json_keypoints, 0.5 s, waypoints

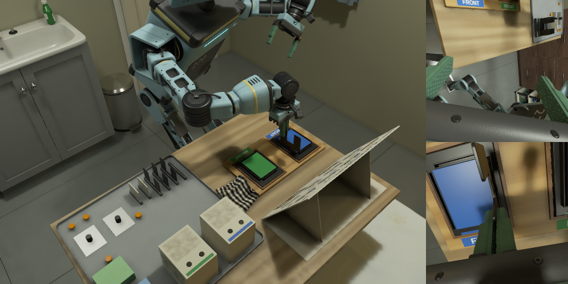R 576 -158 88, 8 -2 -100, -27 -96 0, 2. L 410 100 265, 0 -74 -68, -52 -58 63, 110. Base. Camera 971 -1123 1029, -43 57 -69, 82 57 -4
{"right": {"points": [566.1, -155.2, 207.5, 579.1, -146.9, 88.0, 572.9, -168.4, 87.9]}, "left": {"points": [410.7, 188.5, 346.2, 376.7, 62.6, 306.1, 443.7, 137.8, 223.9]}, "base": [0.0, 0.0, 0.000]}

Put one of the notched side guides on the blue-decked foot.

{"right": {"points": [552.8, -156.5, 203.6, 564.3, -149.4, 83.9, 558.9, -168.6, 83.9]}, "left": {"points": [411.0, 188.4, 346.2, 376.9, 62.4, 306.0, 443.9, 137.7, 223.8]}}
